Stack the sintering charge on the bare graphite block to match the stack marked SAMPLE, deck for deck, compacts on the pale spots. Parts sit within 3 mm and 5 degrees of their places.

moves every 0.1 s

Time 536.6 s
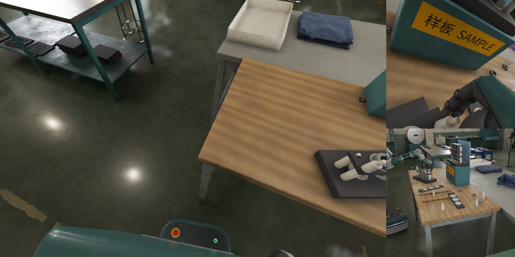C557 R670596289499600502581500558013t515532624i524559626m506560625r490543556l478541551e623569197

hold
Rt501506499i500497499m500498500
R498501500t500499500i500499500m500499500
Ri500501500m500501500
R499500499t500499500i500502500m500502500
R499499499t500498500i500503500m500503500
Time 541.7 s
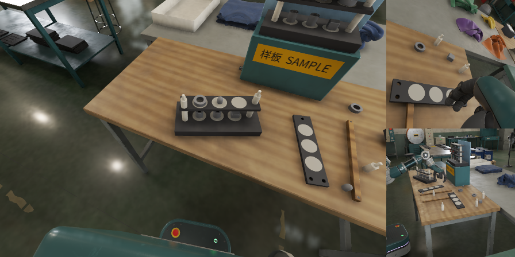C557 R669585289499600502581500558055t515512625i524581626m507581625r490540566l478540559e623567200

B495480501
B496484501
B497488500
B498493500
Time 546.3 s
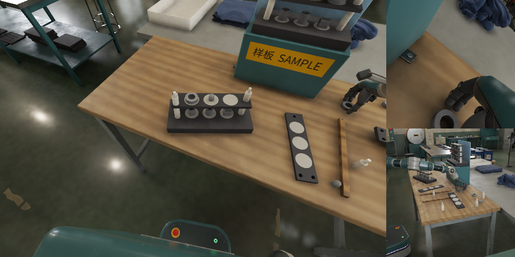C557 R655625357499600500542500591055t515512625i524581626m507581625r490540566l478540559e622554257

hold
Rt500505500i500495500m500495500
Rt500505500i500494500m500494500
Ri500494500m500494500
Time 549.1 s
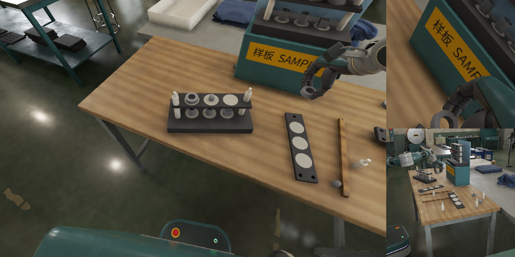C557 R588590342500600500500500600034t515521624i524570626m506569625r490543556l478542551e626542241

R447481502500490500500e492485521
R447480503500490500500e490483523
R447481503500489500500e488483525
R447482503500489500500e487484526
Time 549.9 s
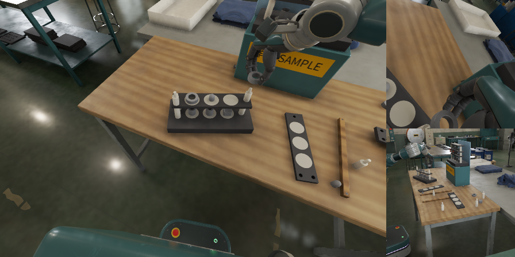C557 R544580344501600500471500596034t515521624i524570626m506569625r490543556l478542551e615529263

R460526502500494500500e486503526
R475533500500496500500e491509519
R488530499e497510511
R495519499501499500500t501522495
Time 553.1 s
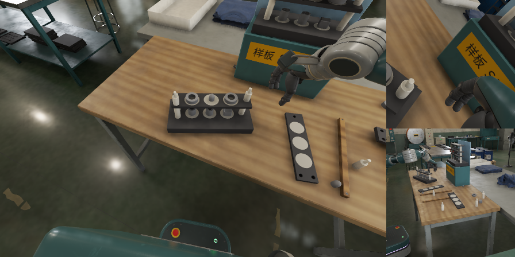C557 R569593338500600500497500600055t515512624i524582626m506581626r490541566l479539559e623538251

R546506474500517499500
R545506472499516500500l500500501
R544506470499516500500
R544505469500516499500
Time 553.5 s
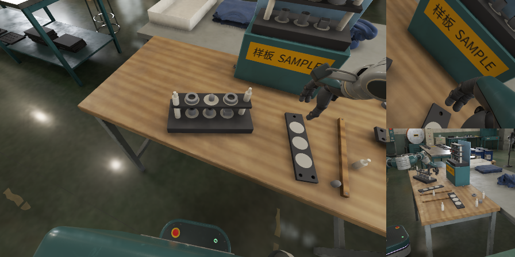C557 R589595327499600500521500598054t515512624i524582626m506581626r490540566l479539560e628546233

R542505468500516499500
R542505467500516499500
R542506467499516500500
R542506468499516500500
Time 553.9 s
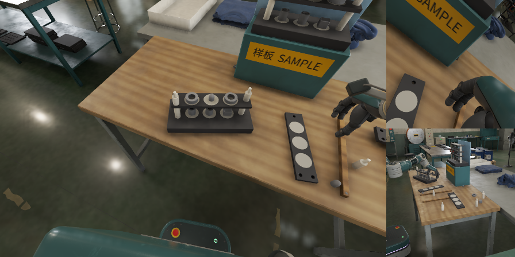C557 R608598313499600500543500590054t515512624i524582626m506581626r490540566l479539560e628557215

R542507468499516499500e492526464
R542508467500516499500
R539509469500513500500
R536512470499510500500
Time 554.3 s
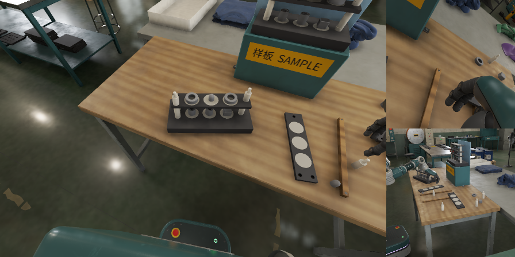C557 R625602301499600500561500579054t515512624i524582626m506581626r490540566l479539560e625567200

R528513478
R517513486500502499500
R508508494
hold
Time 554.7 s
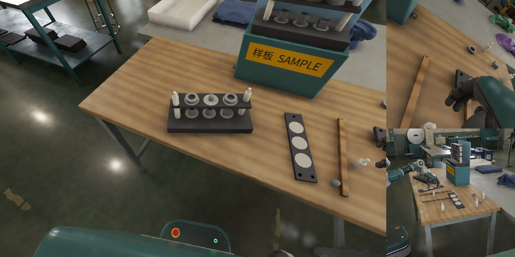C557 R632606296500600500564500577054t515512624i524582626m506581626r490540566l479539560e621571193

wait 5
R499500500
hold
hold
hold
R497509500t500506500i500494500m500494500
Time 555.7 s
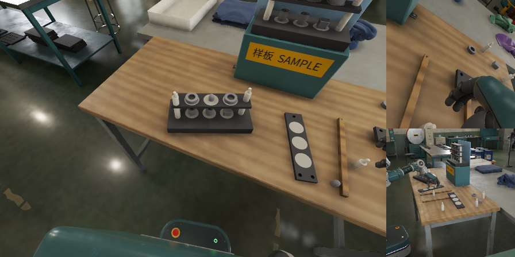C557 R633607296500600500564500577054t515513624i524581626m506581626r490540566l479539560e621571193

R495520500500501500500t500510500i500489500m500489500e499502499
R496528500t500505499i500498499m500497499l500500499e498505497
R498529500t500500499i500498500m500499500l500499500e498504497
R499525499t500503500i500497500m500497500e499500497
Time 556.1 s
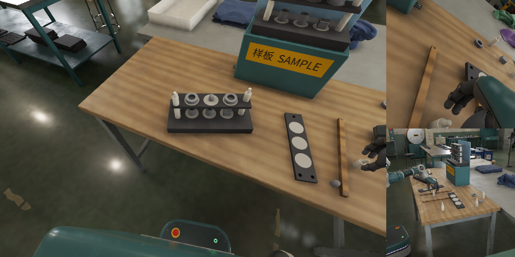C557 R632618296500600500564500577042t515519624i524575626m506575625r490540566l478539560e621572193

R498518499t500506500i500495500m500495500r500500499l501500500
R499509500t500500501i500498500m500498500r500500501
R499502500t500501500i500498500m500499500r500500501
Rt500508499i500495499m500495499r500500499l500500499
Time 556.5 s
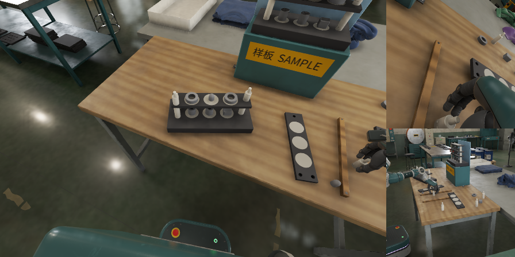C557 R632622296500600500564500577035t515521624i524571626m506571625r490540566l479539560e621571193

Rt500501500i500499500m500499500r500500499l499500500
Rt500501500i500498500m500498500l500500501
Rt500502500i500496500m500496500r500500501l500500501
Rt500504500i500495500
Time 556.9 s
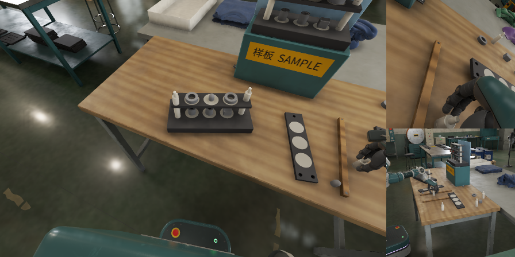C557 R632621296500600500564500577025t515526624i524566625m506566625r490540566l479539560e621571193

Ri500495500m500495500
Rt500503500i500495500m500496500
Rt500503500i500495500m500496500
Rt500503500i500495500m500495500
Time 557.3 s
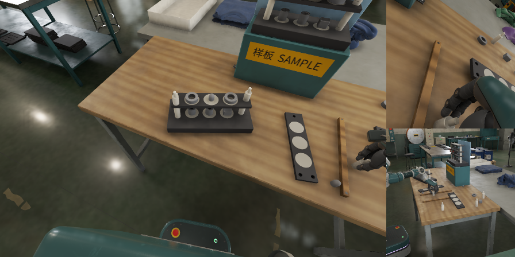C557 R632621296500600500564500577016t515530624i524560626m506561625r490540566l478539560e621571193

Rt500503500i500495500m500496500
Rt499500500i500499500m500500499
Rt500506499i499498499m500499499r500500499l500500499
Rt501512497i499496498m500496498r500500497l501500497
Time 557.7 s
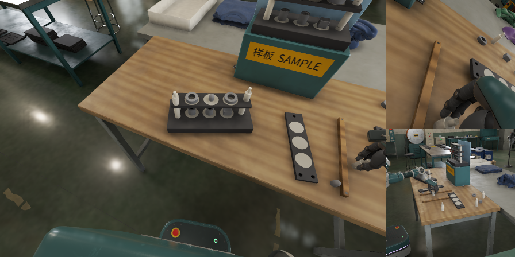C557 R632621296500600500564500577015t515530624i524559626m506560625r490540566l478539559e621571193

Rt502515496i499493498m500494498
R499498500t502513496i499493498r500500497l501501497
R498490500t502514496i498491498m499493498r500500497l501500497
R494481501i498491497r500500497l501500498
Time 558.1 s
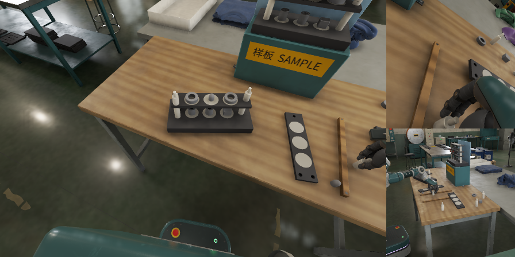C557 R631619296500600500564500577013t515532624i524559626m506559625r490540561l479539555e621571193

R481473506500498500500r500500497l500500498
R468471512500495500500r500500497l500500498
R457473517500491500500e509490519
R451478518500487500500i499492497r500501498l500501498e509489523
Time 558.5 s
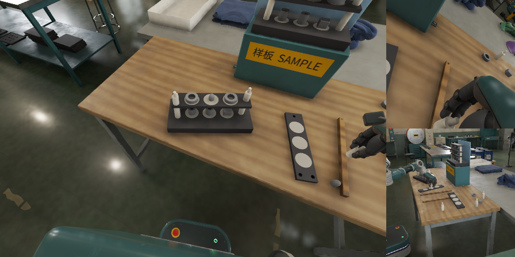C557 R617608301500600500557500582012t515532624i524558626m506559625r490540558l479539553e624568198

R448481519500484500500
R446484519500482500500
R446486519500481500500r499501499l500501499
R446487519500481501500
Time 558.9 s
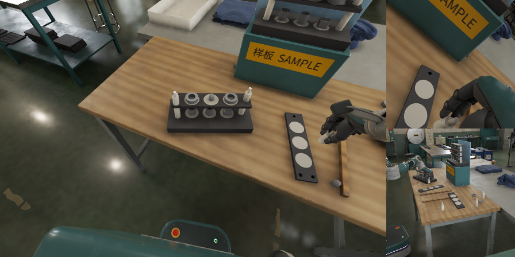C557 R595602309501600500534500594012t515532624i525558626m506559625r490541557l478541552e628560211

R447487519500481501500
R447487520501481501500r500502499l500501499
R446486520501481500500e498469542
R446486519500481500500
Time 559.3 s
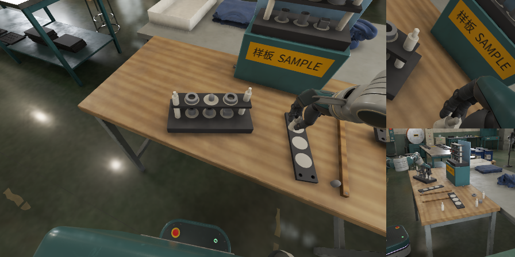C557 R576598316500600500510500599012t515532624i525558626m506559625r490543556l478542551e628548229

R447486519500481500500
R447487519500481501500
R447487519501481501500e483475543
R447487519501481501500
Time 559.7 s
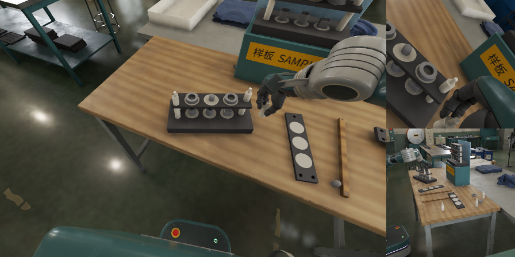C557 R551592325500600500479500598012t515532624i525558626m506559625r490543556l478542551e623536248

R447487519500481500500
R447487520500481500500
R446487520500481501500e472484540
R446487519501482501500
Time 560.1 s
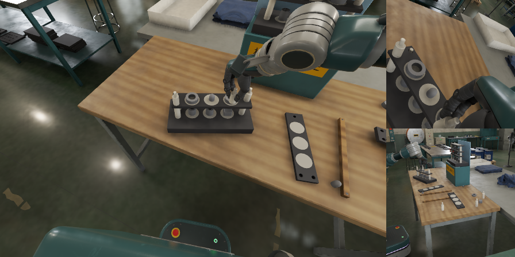C557 R528586333500600499453501588012t515532624i525558626m506559625r490543556l478542551e612527266

R447487519501482501500
R447488519500481501500
R446490520500481500500e464498537
R445495520501483500500e461500536
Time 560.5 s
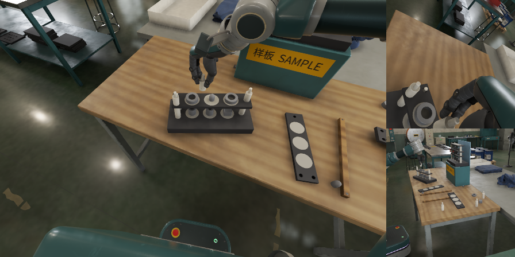C557 R506582341501600500432501573012t515532624i525558626m506559625r490543556l478542551e598525282

R447503519501487500500e461505533
R453510517500491501500e463509529
R468517511500495501500e474512521
R483519505501498500500
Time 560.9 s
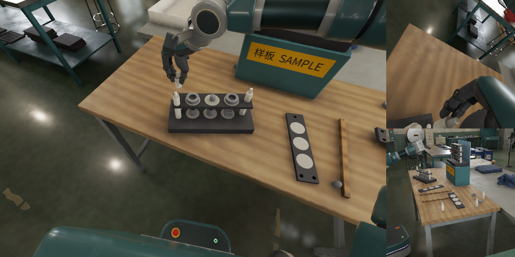C557 R490587347500600499423501564012t515532624i525558626m506559625r490543556l478542551e583527294

R494513501
R498505499
hold
hold
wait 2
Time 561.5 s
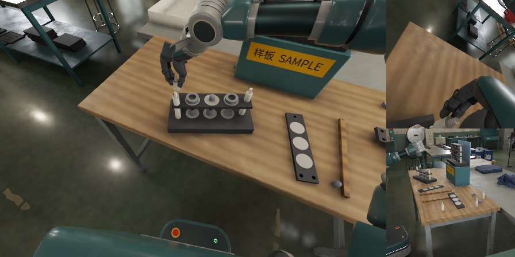C557 R489589347500600500423500564012t515532624i525558626m506559625r490543556l478542551e582529296

R498507499
R497514499
R497515499
R498511499
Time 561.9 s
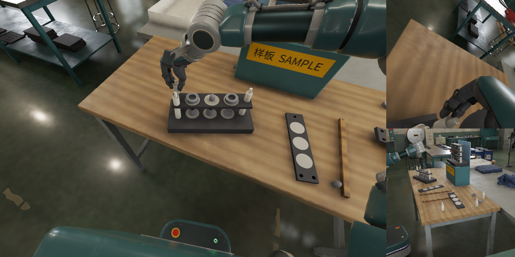C557 R488593348500600500423500564012t515532624i525558626m506559625r490543556l478542551e581531297

R499509499
R499508499
R499505499
hold
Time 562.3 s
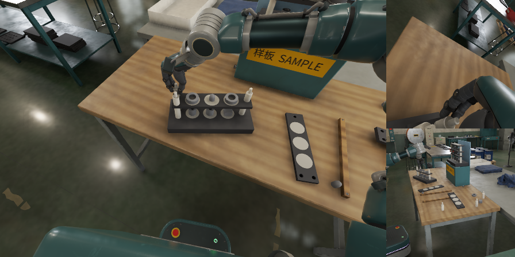C557 R488597347500600500423500564012t515532624i525558625m506559625r490543556l478542551e581532297

hold
R499502500t502511497i498494498m500496498
Rt501504499i499498499m500499499
Rt500499500i500501500m500501500
Rt500499500i500501500m500502500
